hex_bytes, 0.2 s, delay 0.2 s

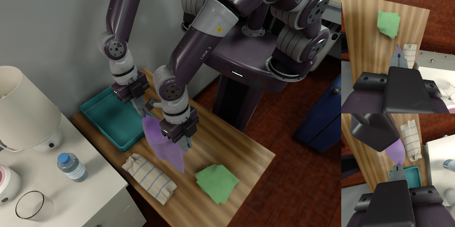R -102 524 405, 23 95 -20, -74 4 -67, 2. L 33 536 286, 19 97 -17, -71 1 -71, 5. Base. Camera 790, -2 80 60, 100 2 0

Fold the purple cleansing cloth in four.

8057F7801800800800FB3800800800800800800F83800800800
